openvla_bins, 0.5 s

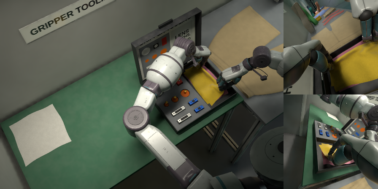R 439 -37 1651, -7 55 83, -100 1 -9, 0, tips 23 60 149, 30 76 154, 6 61 152. L 321 -165 1734, 4 49 87, -83 49 -25, 0, tips 20 -46 153, 28 -64 155, 6 -61 154. Base. Camera 1490, -4 -49 -87

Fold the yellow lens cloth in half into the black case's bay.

128 128 128 128 128 128 74 127 109 130 128 136 129 128 142 129 128 128 128 128 128 128 75 127 147 130 129 108 129 128 114 129 128 128 128
